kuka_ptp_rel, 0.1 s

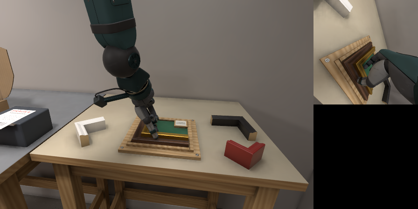R joints 18 45 121 -21 -44, 522 -166 38, -4 -43 -90, 95 27 -17, 20, tips 15 22 124, 15 71 125, 7 44 74. Torso joints 730. Camera 98 -302 296, 89 28 -36, 31 -95 2

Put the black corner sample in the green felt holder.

PTP_REL {A1 0.26, A2 -0.31, A3 -0.08, A4 0.01, A5 0.95}
GRIP(24.4)
SET_thumb({thumb_x 0.0, thumb_y -1.8, thumb_z 0.0})
SET_index({index_x 0.0, index_y 1.7, index_z 0.0})
